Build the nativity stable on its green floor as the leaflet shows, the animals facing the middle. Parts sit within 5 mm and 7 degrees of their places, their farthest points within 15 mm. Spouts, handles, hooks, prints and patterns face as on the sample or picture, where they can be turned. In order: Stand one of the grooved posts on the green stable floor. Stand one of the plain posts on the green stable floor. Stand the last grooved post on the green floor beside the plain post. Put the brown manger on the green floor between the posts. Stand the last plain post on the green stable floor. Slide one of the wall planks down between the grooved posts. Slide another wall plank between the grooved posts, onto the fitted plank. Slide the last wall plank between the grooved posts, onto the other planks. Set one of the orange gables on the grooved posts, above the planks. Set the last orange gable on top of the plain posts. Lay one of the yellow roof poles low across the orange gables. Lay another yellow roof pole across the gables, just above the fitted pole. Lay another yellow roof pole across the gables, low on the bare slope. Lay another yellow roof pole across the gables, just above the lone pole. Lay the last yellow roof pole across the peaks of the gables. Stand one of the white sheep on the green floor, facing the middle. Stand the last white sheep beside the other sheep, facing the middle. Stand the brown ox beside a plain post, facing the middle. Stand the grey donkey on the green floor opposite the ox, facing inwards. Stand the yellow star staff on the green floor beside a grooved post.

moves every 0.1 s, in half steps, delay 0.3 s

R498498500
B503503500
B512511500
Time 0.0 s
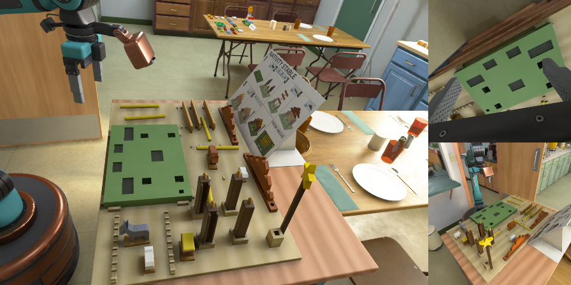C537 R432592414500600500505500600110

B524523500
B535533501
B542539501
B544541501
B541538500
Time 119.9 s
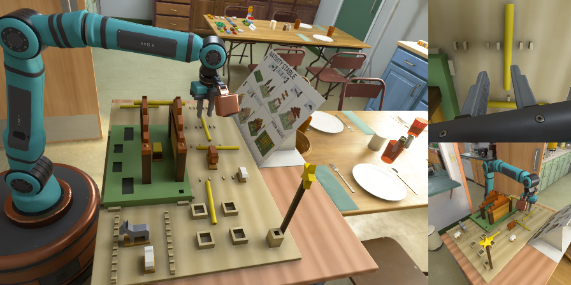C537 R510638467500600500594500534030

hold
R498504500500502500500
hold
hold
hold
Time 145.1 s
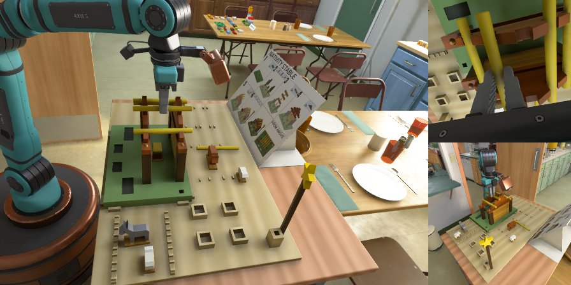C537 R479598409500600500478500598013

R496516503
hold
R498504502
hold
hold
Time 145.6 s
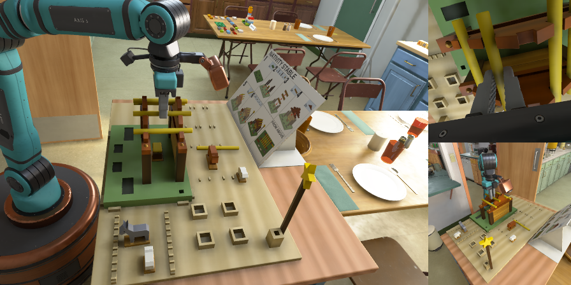C537 R479602410500600500478500598013

hold
R498498502500500500517
hold
hold
hold
hold
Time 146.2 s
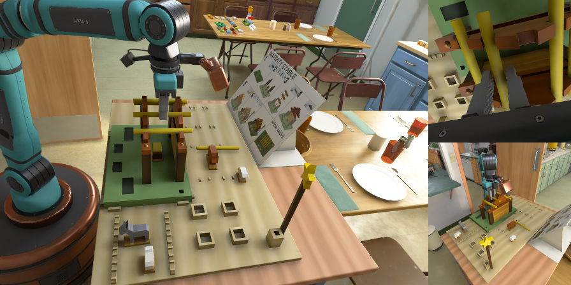C537 R479602410500600500478500598030

hold
R498486500
R498470502
R499448504500500498500
R504432512501500496500
R520428528501502490500
R543434545502502486500
R578454566503504479500
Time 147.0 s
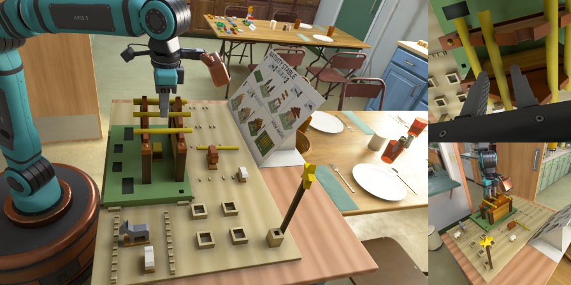C537 R479595410501600501478500598030

R610476582505504475500
R634504590506504473500
R644528593506504471500
R643556587506504473500
R639578584506504473500
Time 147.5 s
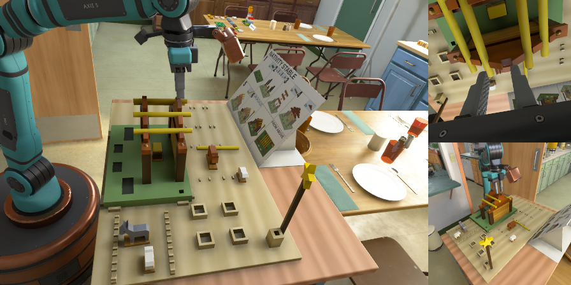C537 R497589423514599502481500598030

R629602573505502477500
R618620566505502477500
R605636556503502479500
R590648550503502481500
R572652540504502483500
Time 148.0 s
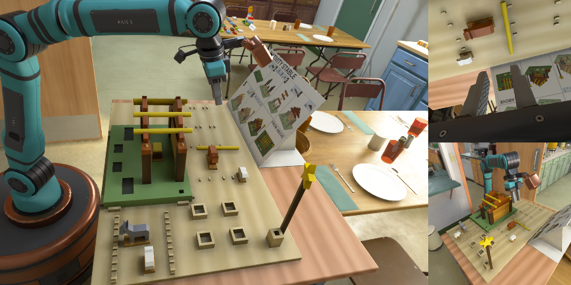C537 R522606437529595505483500599030

R559652530504502485500
R543638522
R530618516503502492500
R519588509
R513558506
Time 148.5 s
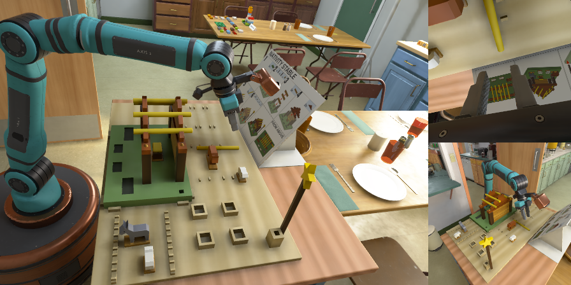C537 R535633443538592506484500599030

R506532503500500498500
hold
hold
hold
hold
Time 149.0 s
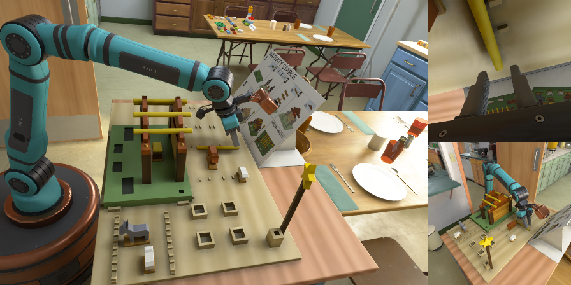C537 R538644445540591507484499599030

R500502500
R504510499500498500500
R508520499
R512528500
R512528500
R508524501
R504514501
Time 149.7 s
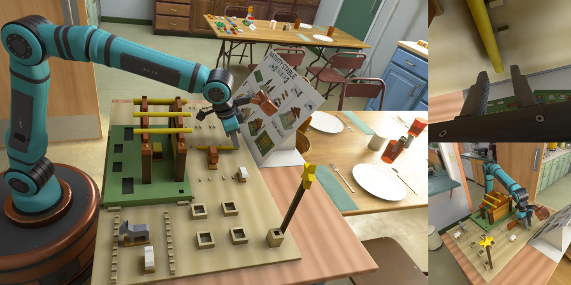C537 R539646444540591507484499599030

hold
hold
hold
R498498500500500498470
hold
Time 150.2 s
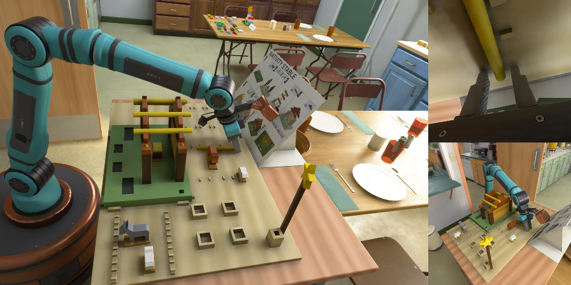C537 R540649445540591507484499599030

hold
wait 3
R498486500
R498472500
R498444500
R498416500
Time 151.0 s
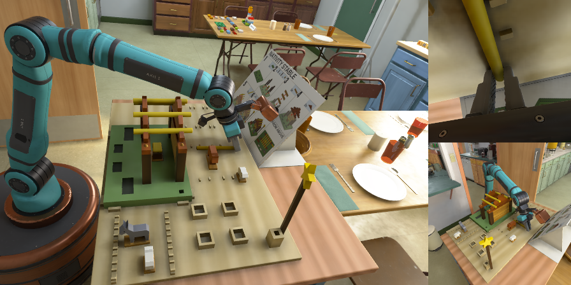C537 R540650444540591507484500599013

R494384503
R490356503
R481338507
R471330506500498500500
R452332507
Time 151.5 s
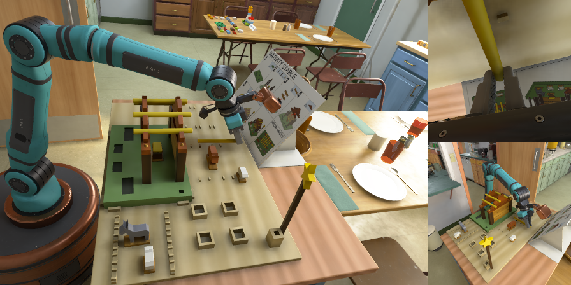C537 R540634445540591507484500599013

R434338501
R410350490500496500500
R392366477
R377386459500496500500
R369402442500496502500
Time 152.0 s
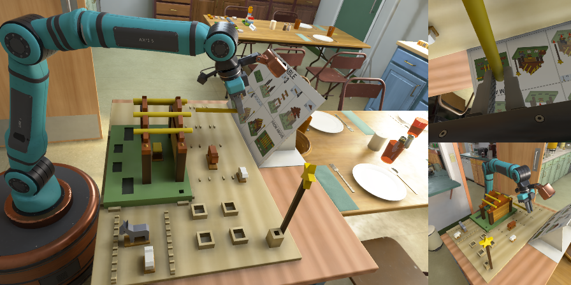C537 R531604445540591507482500598013

R365424426500496502500
R367444414500496502500
R379470414
R398490419
R424512436
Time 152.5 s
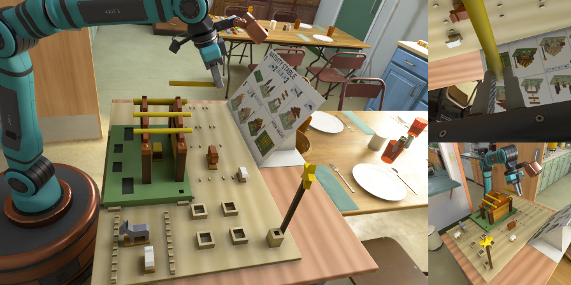C537 R508586435540591509480499598013

R451524452498498500500
R476528473
R492526489
R500518498
hold
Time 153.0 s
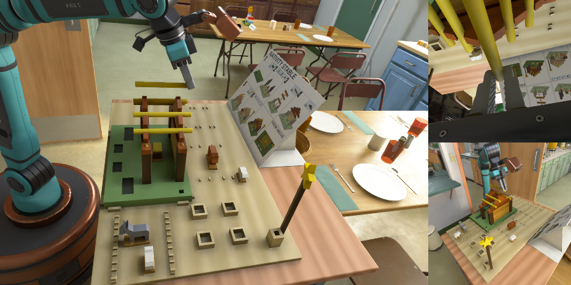C537 R494587422540591509478500598013

hold
hold
hold
R498504500
R498508500
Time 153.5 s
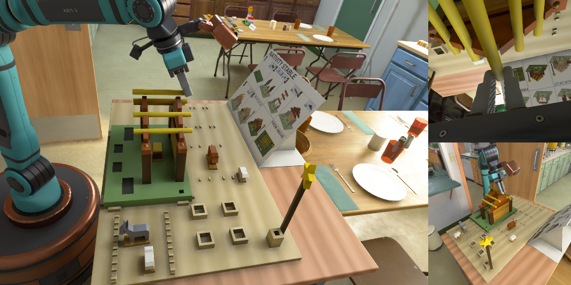C537 R494590422540591509478500598013

R498512500
R498514500
R496516501
R496516501
R496514503
R498512502
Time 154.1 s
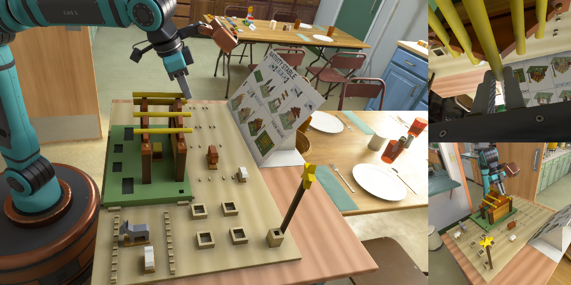C537 R494593422540591509478500598013

hold
hold
hold
R498500500500500500525
hold
